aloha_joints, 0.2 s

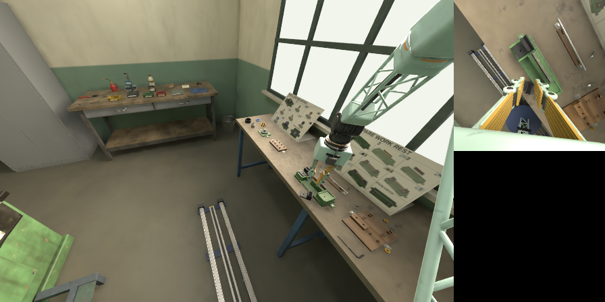R joints -8 36 111 1 32 2, 741 107 104, 2 1 -100, 11 -99 -1, 30. Torso joints 147. Base. Camera 54 252 728, 68 38 -63, 49 -87 0
[-0.147, 0.634, 1.936, 0.011, 0.553, 0.029, 0.17, 0.147, 0.000, 0.000, 0.000]

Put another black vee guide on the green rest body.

[-0.142, 0.631, 1.968, 0.013, 0.541, 0.136, 0.17, 0.147, 0.000, 0.000, 0.000]
